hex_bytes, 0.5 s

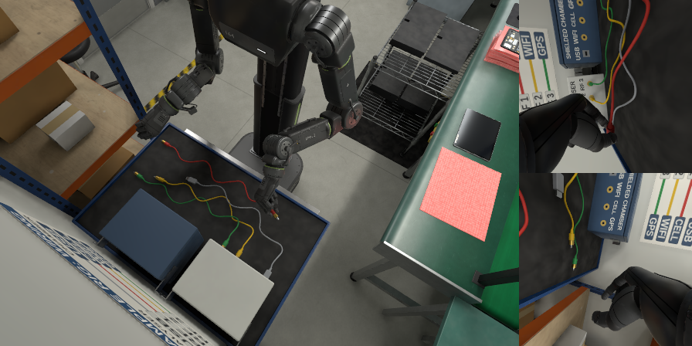R -349 824 540, -81 57 14, -17 0 -99, 13, tips 13 22 105, 13 57 106, 5 37 63, -8 34 56, -18 33 50. L 64 896 299, 43 67 -61, 83 -2 56, 1, tips 14 -29 105, 13 -49 106, 5 -37 54, -8 -34 48, -18 -33 44. Base. Camera 958, 2 90 43, 100 -3 0

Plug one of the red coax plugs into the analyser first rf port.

8018017FC800800800D7E8008008008008008008008008008008008008008008007126F78B1B0C8B0B37FFF8017D27E281183C7DF8008008007F87EC7F17FB7E97F4800800800
